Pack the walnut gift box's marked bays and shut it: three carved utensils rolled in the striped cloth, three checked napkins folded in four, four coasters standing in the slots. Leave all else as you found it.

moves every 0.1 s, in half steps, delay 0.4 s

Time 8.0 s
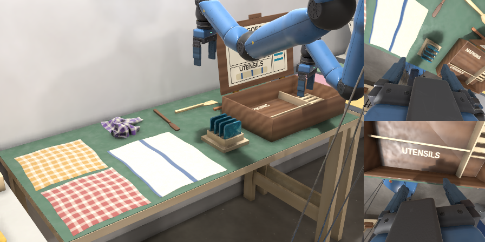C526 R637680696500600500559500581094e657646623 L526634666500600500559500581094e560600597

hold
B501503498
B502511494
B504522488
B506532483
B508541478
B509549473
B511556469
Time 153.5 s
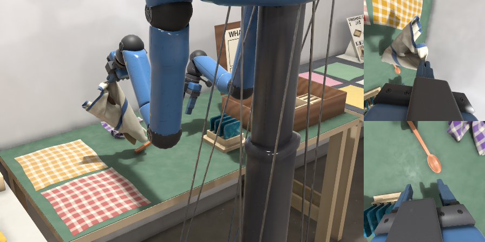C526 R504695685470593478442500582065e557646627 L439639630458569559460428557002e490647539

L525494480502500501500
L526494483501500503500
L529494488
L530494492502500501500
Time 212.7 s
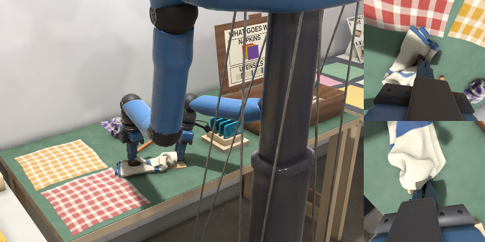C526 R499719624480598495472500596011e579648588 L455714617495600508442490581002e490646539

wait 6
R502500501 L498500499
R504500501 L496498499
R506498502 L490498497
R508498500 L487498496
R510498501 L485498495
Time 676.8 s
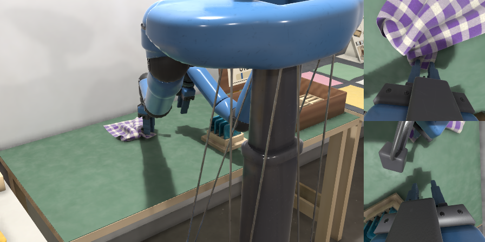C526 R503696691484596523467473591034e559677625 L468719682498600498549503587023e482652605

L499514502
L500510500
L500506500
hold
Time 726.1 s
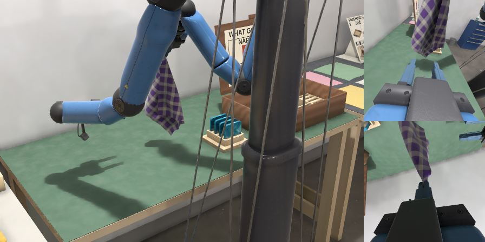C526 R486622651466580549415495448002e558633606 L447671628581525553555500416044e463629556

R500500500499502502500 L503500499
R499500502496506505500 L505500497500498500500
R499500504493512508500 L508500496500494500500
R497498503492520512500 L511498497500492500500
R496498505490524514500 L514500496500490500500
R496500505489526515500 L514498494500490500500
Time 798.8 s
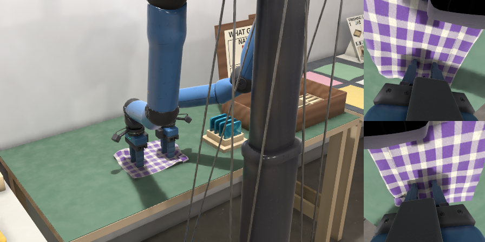C526 R489722638500600500449500586038e557633610 L460722621500600500551500414038e488635552

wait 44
R500502500500500500495 L500502500500500500495
hold
hold
hold
hold
hold
hold
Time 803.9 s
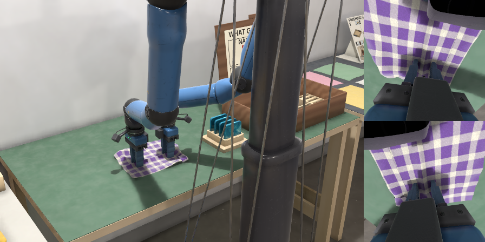C526 R489722638500600500449500586029e557632610 L460722621500600500551500414033e488635552

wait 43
R502502501500500500495 L500502500500500500495
hold
hold
R500502500
hold
hold
hold
hold
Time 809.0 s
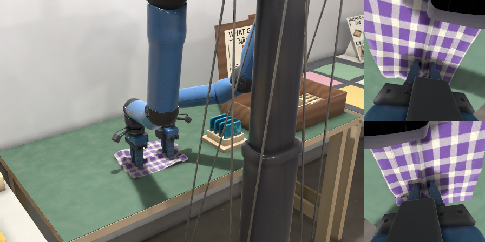C526 R489722638500600500449500586028e557633610 L460722621500600500551500414026e488635552

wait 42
R500502500500500500494 L500502500500500500494
hold
hold
hold
hold
hold
R500502500500500500496 L500502500498500499495
hold
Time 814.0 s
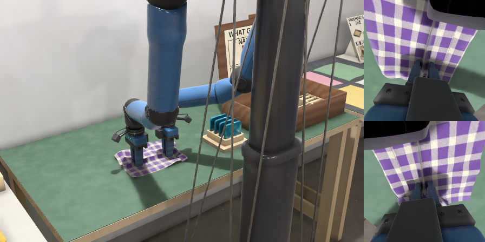C526 R489722638500600500449500586017e557632610 L460722621500600500551500414023e488635552

R502502501498500499497 L500502500500500500500
hold
R500502500500500500500
R500502500500500500497 L500502500500500500496
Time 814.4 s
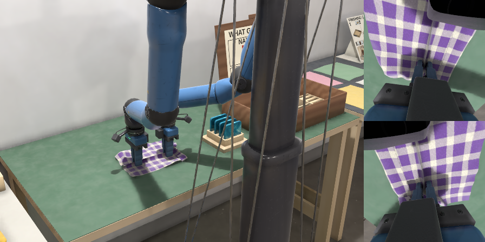C526 R489722638500600500449500586013e557632610 L460722621500600500551500414012e488635552

hold
R502502501500500500497 L501502498500500500497
hold
hold
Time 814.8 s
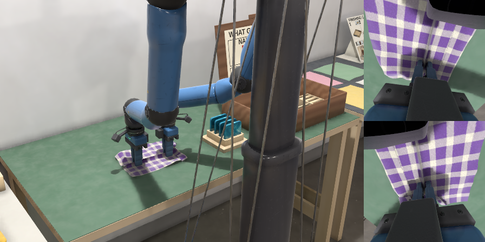C526 R489722638500600500449500586010e557632610 L460722621500600500551500414012e488635552

hold
L500502500500500500497
R500502500500500500504
hold
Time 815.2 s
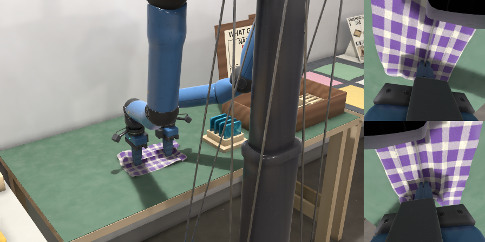C526 R489722638500600500449500586002e557633610 L460722621500600500551500414002e488635552

L500502500498500499504
hold
L500502500500500500500
hold
hold
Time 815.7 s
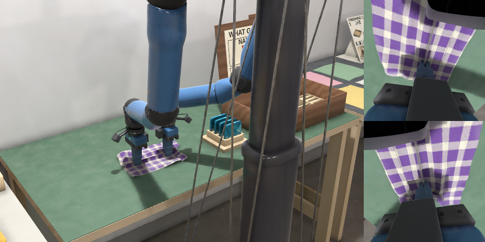C526 R489722638500600500449500586002e557632610 L460722621500600500551500414002e488635552

hold
hold
R503500499 L501498498
R503494499 L501494496
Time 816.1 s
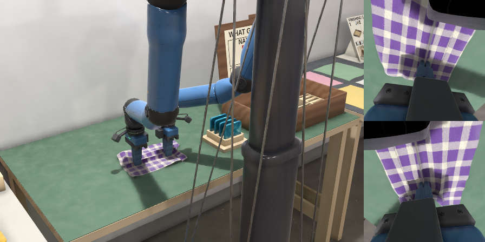C526 R489722638500600500449500586002e557632610 L460722621500600500551500414002e488635552

R503486497 L501486496
R504480495 L504478495
R506474494 L505474491500498500500
R507470492501498498500 L505470489
R505470491 L507468490
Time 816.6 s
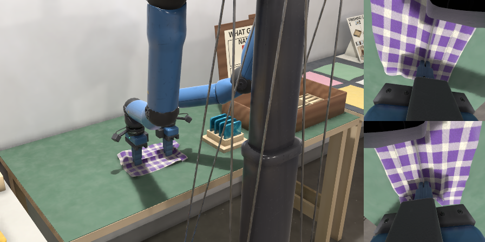C526 R489721638500600500449500586002e557633609 L460721620500600500551500414002e488635551

R505470489 L508468488500498500500
R507468490500498500500 L508468488
R508466488 L509468484500498500500
R510466486500498500500 L509466484500498500500
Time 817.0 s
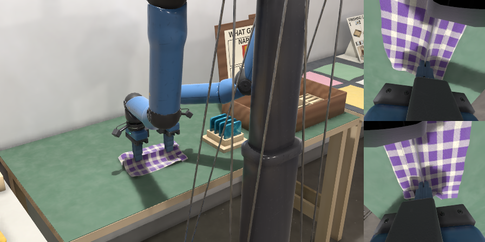C526 R490715636500600500448500585002e561634608 L461715619500600500552500415002e489636548

R508466488500496500500 L509466484500498500500
R505466491 L505466489500496500500
R503466497498498499500 L504466493498496499500
R500466500498496499500 L501466498
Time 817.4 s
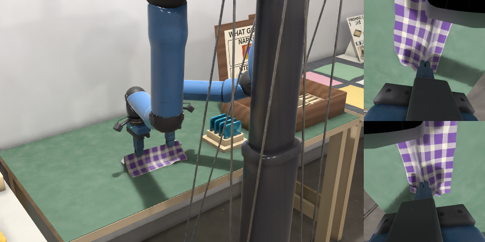C526 R491708634500600500447500585002e564635606 L463708615500600500553500415002e492636543

R499466502501496498500 L499466502500496500500
R496464505501496498500 L497464501
R496464507500496500500 L497464501500496500500
R495464509 L497464503
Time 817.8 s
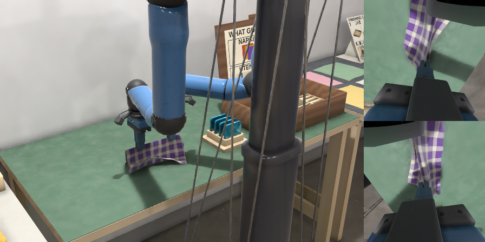C526 R492700632500600499445500583002e567635605 L464700613500600500555500417002e493637539

R493466510 L496466507
R490470512 L492470512
R489474515 L490476514
R492482512 L491482510
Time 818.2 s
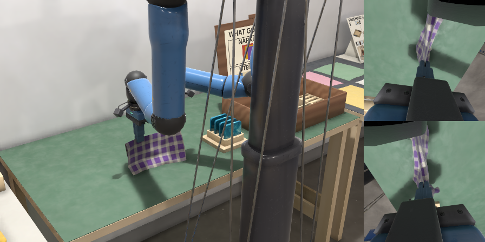C526 R492692633500600500442500582002e567635605 L464692614500600500558500418002e493637539

R495490509 L494488506
R499494504
L500498500
hold
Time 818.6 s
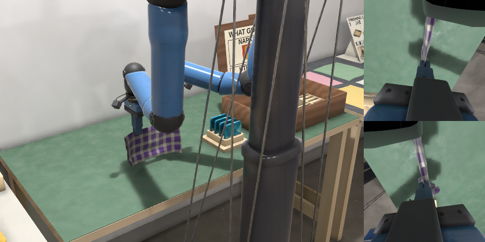C526 R489686636500600500442500582002e564635606 L462686616500600500558500418002e492636542

hold
hold
hold
hold
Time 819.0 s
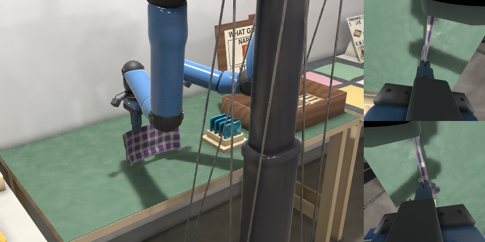C526 R489685637500600500443500582002e563634607 L461685617500600500558500418002e491636543

hold
hold
hold
hold
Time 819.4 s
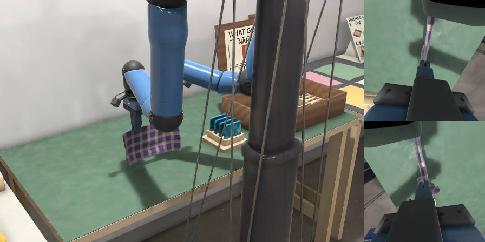C526 R489685637500600500442500582002e563634607 L461685617500600500558500418002e491636543

hold
hold
hold
hold
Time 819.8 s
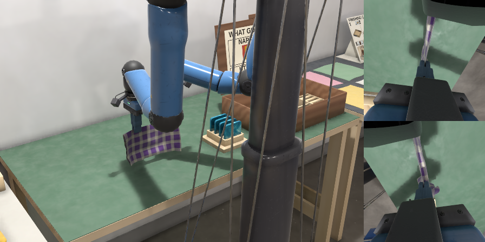C526 R489685637500600500442500582002e563634607 L461685617500600500558500418002e491636543

hold
hold
hold
R496500507 L496500507
R493500517 L491500516
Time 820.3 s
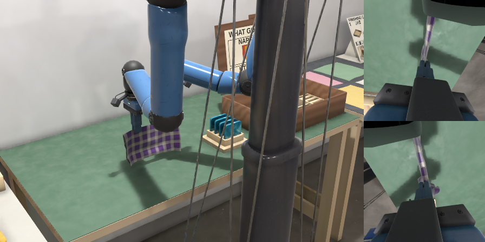C526 R489685637500600500442500582002e563634607 L461685617500600500558500418002e491636543

R484500531 L484500531
R478500544 L478500544
R473502552 L471500552
R471502554502498501500 L471502554
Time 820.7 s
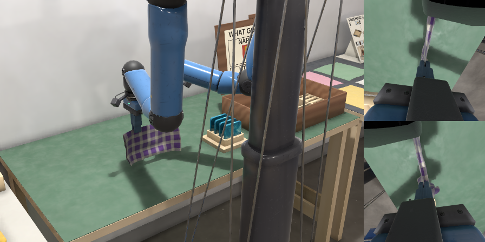C526 R489685637500600500442500582002e562634607 L461685617500600500558500418002e491636544

R473502552 L474504551
R478504545 L476504545
R479506542 L479504542
R482508538 L480508538
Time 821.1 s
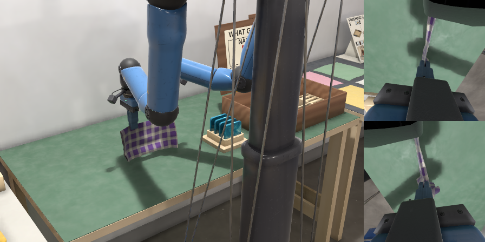C526 R484685646500600499442501582002e556632612 L457685626500600500558500418002e487635553

R482512536502500501500 L483512535501498503500
R484516531 L484516533
R489518524503500503500 L489518524501500503500
R494520513 L494518513503500503500
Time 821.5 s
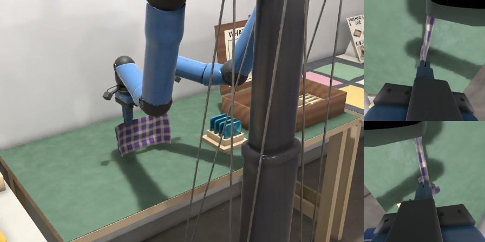C526 R479687657500600500442500581002e549628618 L451686637500600500558500418002e482632564

R500520500505500504500 L500520500505500504500
R505520491507500504500 L504522489507500504500
R507522483509500505500 L505522483509500505500
R508522481510500507500 L506522479508500507500
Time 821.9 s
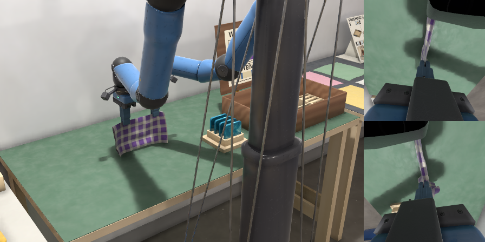C526 R475690664499600501442499581002e544625622 L448690644499600500558501419002e480629570

R510524476510500509500 L510522476510500507500
R513524473512500510500 L513524473514500510500
R516524469514500509500 L514524469515500511500
R517522465514500509500 L514522467514500510500
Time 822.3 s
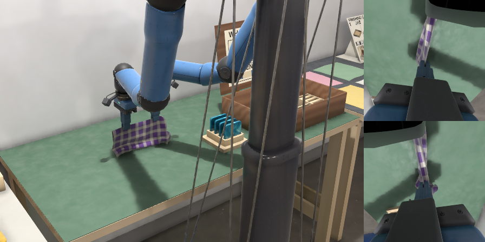C526 R476695662496600506442493581002e547627619 L448695642496600505558506419002e482631566

R516522467515500511500 L514524467515500511500
R514524469517500514500 L514526467517500512500
R514526469517500514500 L514526469517500512500
R516526469517500512500 L514524469517500514500
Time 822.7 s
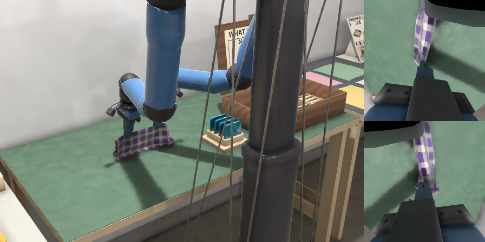C526 R478701657490598515443482580002e555632612 L451700637489598515557518420002e487635554

R516526469519500512500 L516524469517500514500
R516524469519500514500 L516524469519500514500
R515522471517500514500 L516524469517500512500
R515522471515500513500 L515522471517500512500
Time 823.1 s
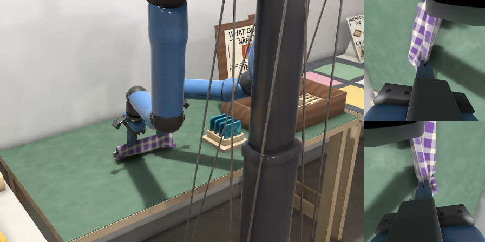C526 R481706649481595527445467577002e566635605 L454706629481595526555532423002e493637540

R516522474515500511500 L515522473517500512500
R516522476517500512500 L514522475517500512500
R515520478515500511500 L515518478515500511500
R515516479514500510500 L515516478514500510500
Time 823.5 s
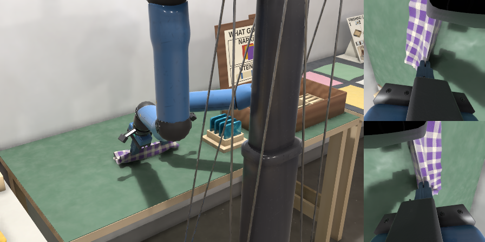C526 R485711643472588539449452571002e575636601 L457711623472588538551547428002e497636527

R516516482510500507500 L513516479510500509500
R513512485508500507500 L511512485508500507500
R509508490507500504500 L507508490507500504500
R504506493 L504504493
